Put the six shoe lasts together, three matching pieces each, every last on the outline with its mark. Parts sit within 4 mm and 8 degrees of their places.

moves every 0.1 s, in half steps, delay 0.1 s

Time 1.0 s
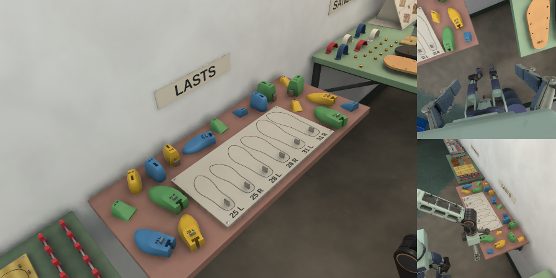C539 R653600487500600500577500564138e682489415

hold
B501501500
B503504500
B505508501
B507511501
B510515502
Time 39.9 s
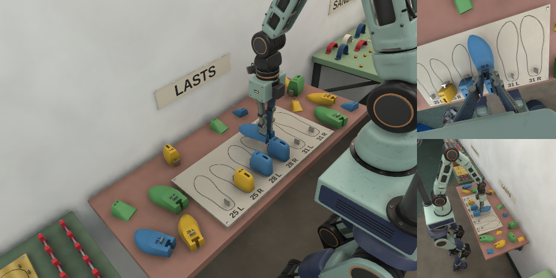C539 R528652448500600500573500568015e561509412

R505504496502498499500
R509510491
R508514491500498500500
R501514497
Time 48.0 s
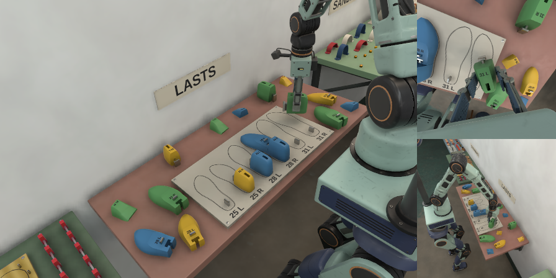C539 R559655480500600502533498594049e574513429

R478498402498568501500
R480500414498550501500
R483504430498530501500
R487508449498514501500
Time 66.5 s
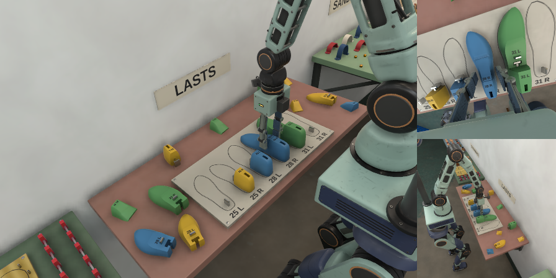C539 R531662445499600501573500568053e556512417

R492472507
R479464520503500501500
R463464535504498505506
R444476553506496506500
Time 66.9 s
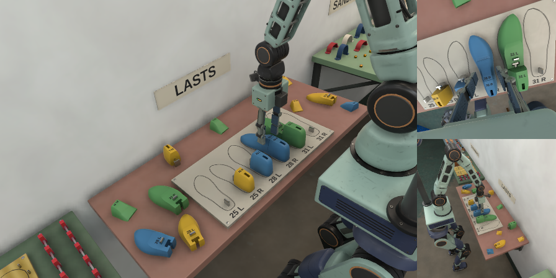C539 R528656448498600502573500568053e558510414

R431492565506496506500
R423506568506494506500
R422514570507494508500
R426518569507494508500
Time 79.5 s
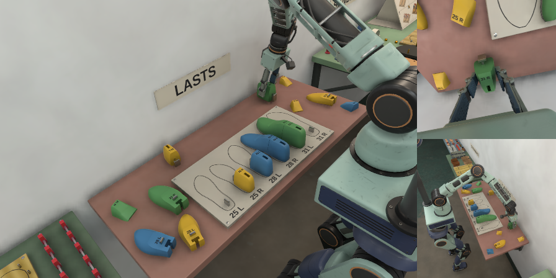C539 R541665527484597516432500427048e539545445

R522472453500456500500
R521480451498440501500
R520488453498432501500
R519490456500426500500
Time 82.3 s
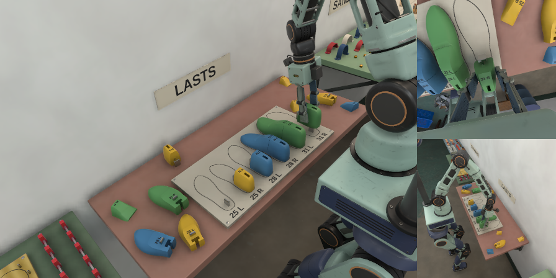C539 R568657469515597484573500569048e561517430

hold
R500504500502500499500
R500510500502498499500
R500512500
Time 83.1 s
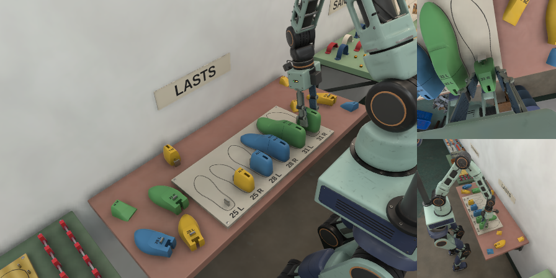C539 R568663469516598484572499569048e559520433

R500518500
R500510500
hold
hold
R500504500500500500512
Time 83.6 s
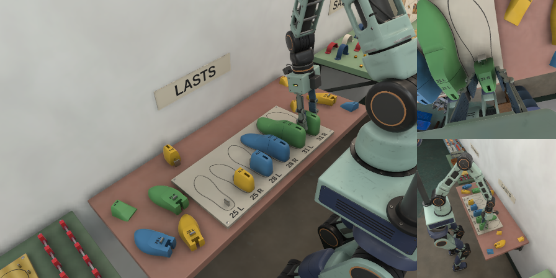C539 R568665469516598485572499569048e558521434

hold
hold
R499500498
hold
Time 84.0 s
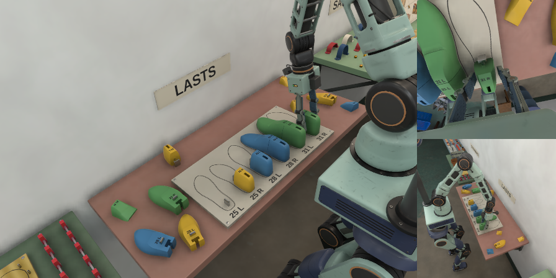C539 R568665469516598484572499569060e558521435

hold
hold
hold
R500488500
R501472502
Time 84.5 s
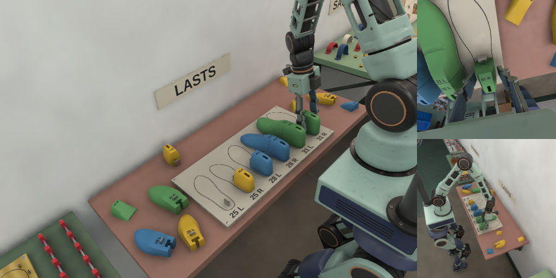C539 R568664469516598485572499569060e558521434

R503448503
R507432508503500501500
R515436520503500503500
R526452534504500505467
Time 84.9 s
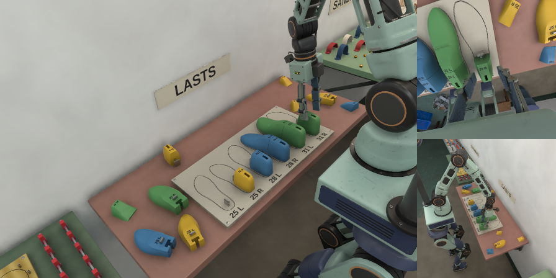C539 R569651471514598486572499569060e564514426

R539474554509498508500
R551492570512496511500
R555510577513496513500
R556522580513494513500
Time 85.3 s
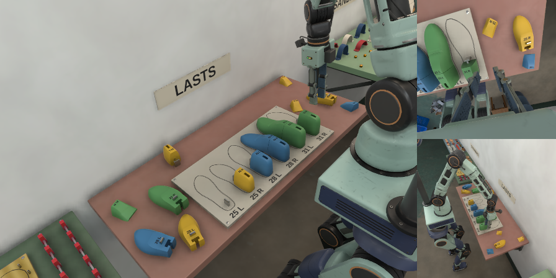C539 R578648483508599493571499571032e569513427

R555530577510494511500e532528552
R554532575509496509500
R553534571508496504500
R552534567504496501500
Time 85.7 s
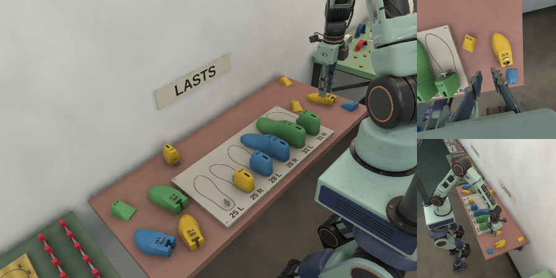C539 R590654500500600500568500573027e577519439

R539528552
R527522537
R518516522
R508510512
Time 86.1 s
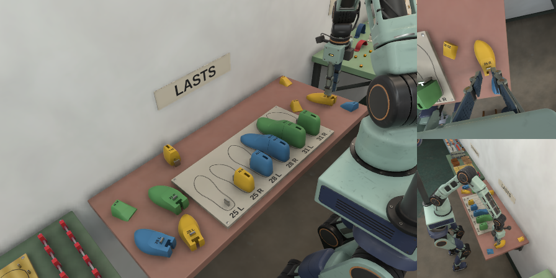C539 R598661510500600500567499574027e583529450

R503504503
R500502500500500500500
R500500500
hold
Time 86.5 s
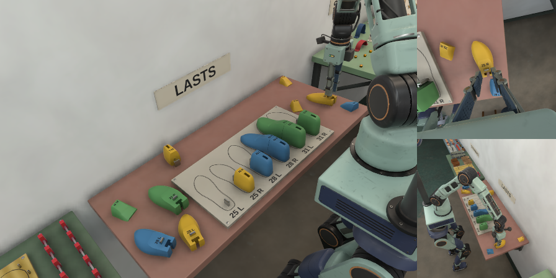C539 R599661511500600500567499574027e583529451

R500502500
R502510499
R501518497
R501520497
R500518500
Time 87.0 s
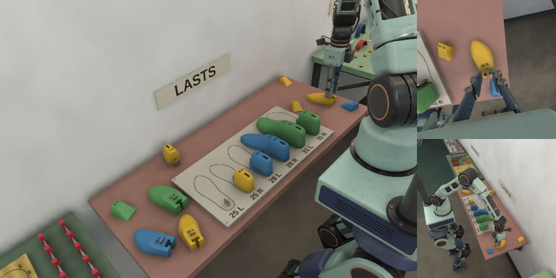C539 R599663511500600500567499574027e583530451

R499512503
hold
hold
R499500498500500500472
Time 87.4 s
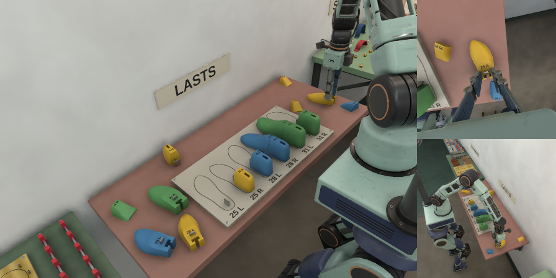C539 R599666511500600500567499574027e583532453

hold
hold
hold
hold
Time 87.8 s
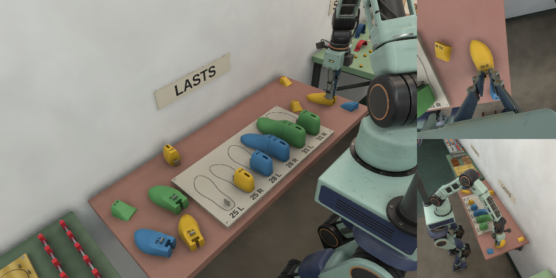C539 R599666511500600500567499574015e583532453

hold
hold
hold
R500492500
R500478500
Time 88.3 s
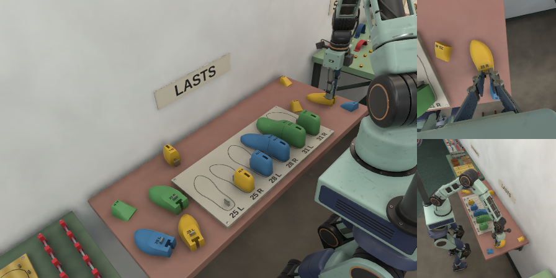C539 R599666511500600500567499574015e583531452

R497456499
R494436494
R478428480
R460430463
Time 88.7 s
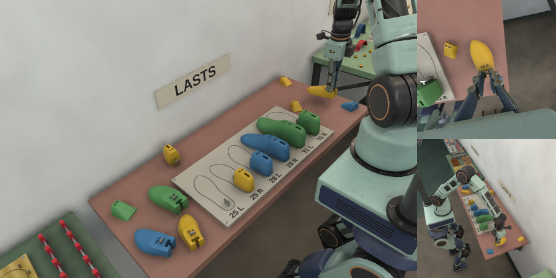C539 R597653509500600501567499574015e582524445

R442446446
R430464435
R424480430
R421490427498502501500
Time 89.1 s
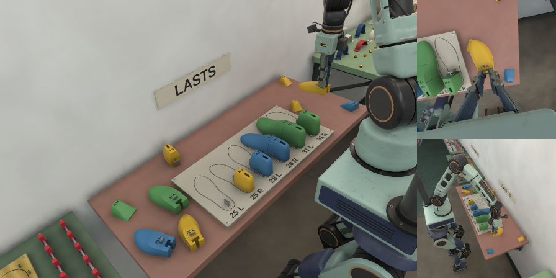C539 R582644495501600501567499574015e576514431

R420498425
R421500427498502501500
R421500427499504503500
R420498425
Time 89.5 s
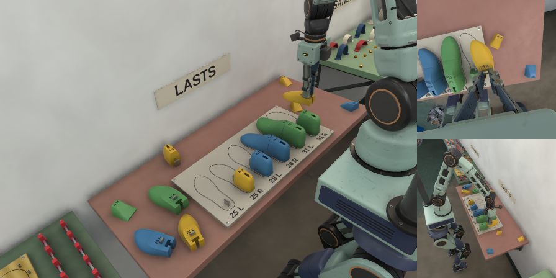C539 R566644481501600501568499573015e572510422

R421498427498502501500
R418500426498502501500
R422500429
R420500425500502500500
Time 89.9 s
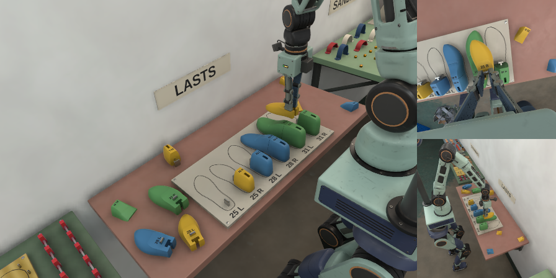C539 R549644464500600501570499572015e569507413

R420498425
R421500427499502503500
R419500428499504503500
R420500425
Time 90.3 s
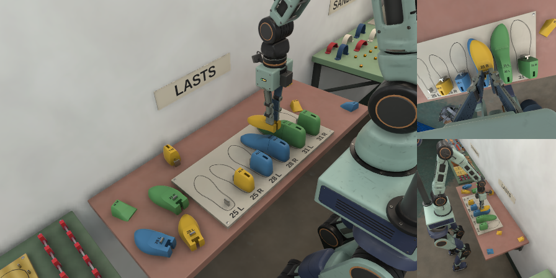C539 R529644446500600501571499570015e564505404

R420500425498502501500
R421500427499502503500
R422506429
R423512429
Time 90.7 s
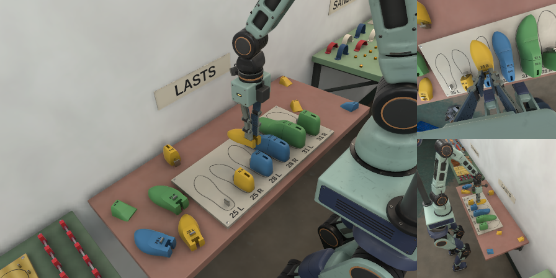C539 R512645429500600501572499569015e557506399

R433522438498502501500
R448530452
R467532471
R482528485
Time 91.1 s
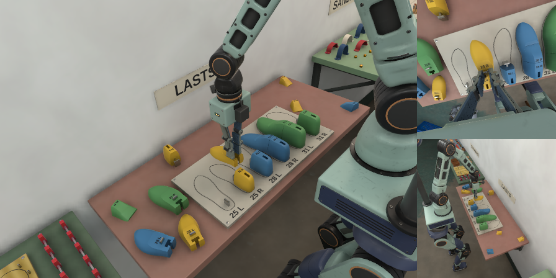C539 R500651418501600500573499569015e547510398

R494518494501500502500
R499512498
R500506500
hold
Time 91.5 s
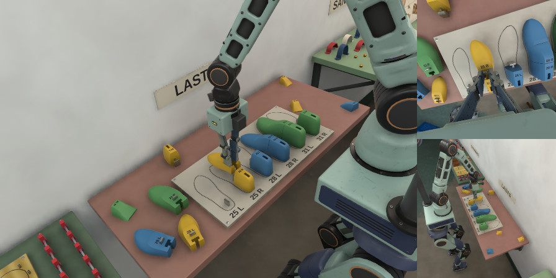C539 R499654418500600500573500569015e545512398

hold
hold
R505504496500498500500
R508510491500496500500
R506514494
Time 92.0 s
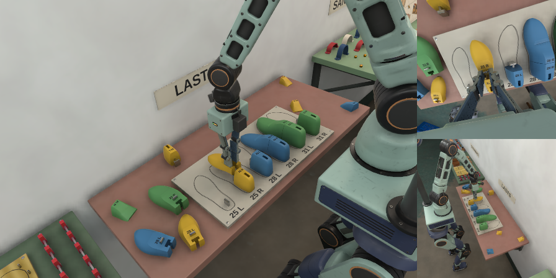C539 R500655417500600500572500570015e544512398

R503514497
R500516500
R500516500
R500518500
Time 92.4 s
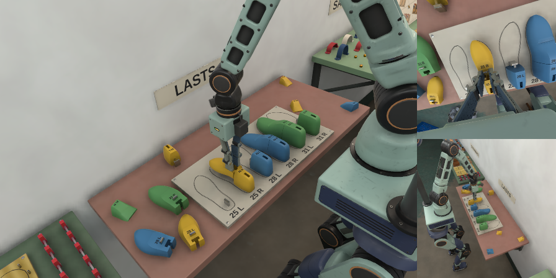C539 R500658417500600500572500570015e543513399

R500522500
R501524502
R503526501
R502526499
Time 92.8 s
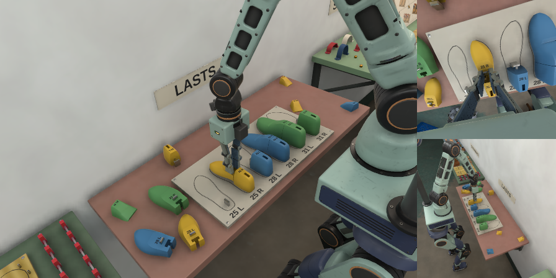C539 R500662417500600500572500570015e539515400

R502524499
R500520500500500500500
R501516502
hold
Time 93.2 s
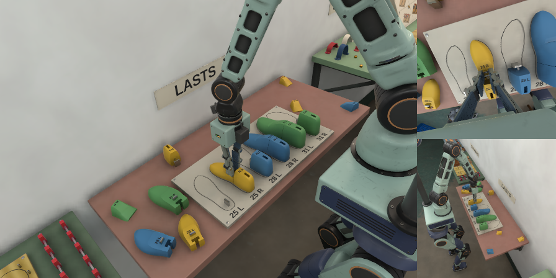C539 R500663416499600501572500570015e538516400

hold
R501508502
R501504502499500498512
R501502502
hold
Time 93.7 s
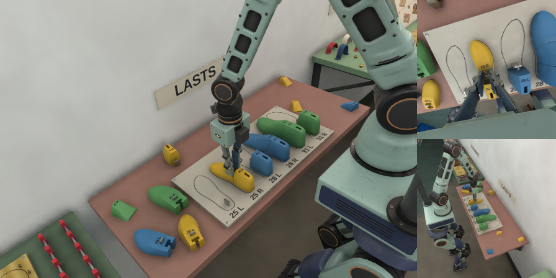C539 R500663416500600500572500570017e539516400

hold
hold
hold
R496490501
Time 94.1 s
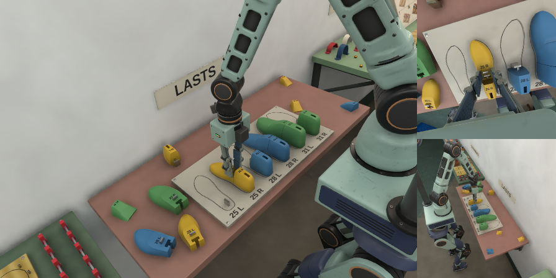C539 R500663417500600500572500570027e539516400

R489476506
R472466518
R453464528500502500525
R430472538500504500500e480514503
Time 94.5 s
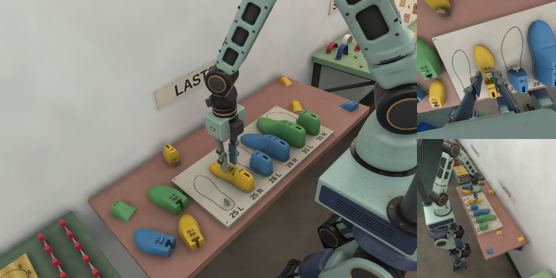C539 R494657420500600500572500569029e540515400

R416484545500506500500
R411494549500508500500
R411500551501508502500
R413504548501508502500
